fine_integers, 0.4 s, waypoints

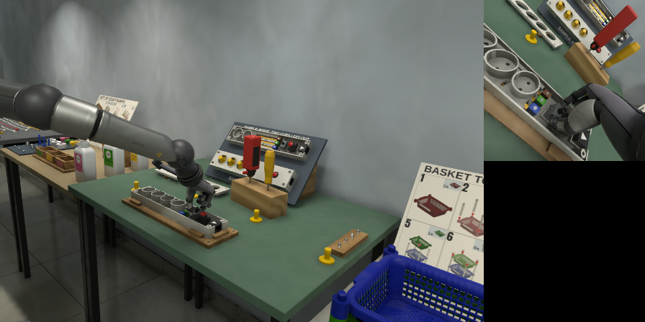R 439 -520 49, -7 12 -99, 100 -1 -7, 12, tips 13 23 104, 13 56 105, 6 38 52, -9 36 47. Base. Camera -147 -1194 433, 72 64 -26, 67 -74 5
43915,-52029,4894,-21376,-21174,-506,1183,1299,2291,10431,1309,5635,10547,570,3832,5248,-852,3600,4678,0,0,0

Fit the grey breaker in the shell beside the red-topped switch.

43634,-51388,4262,-22387,-22219,-266,0,1390,3488,10099,1444,4438,10163,574,3747,5339,-847,3510,4753,-4,-8,1
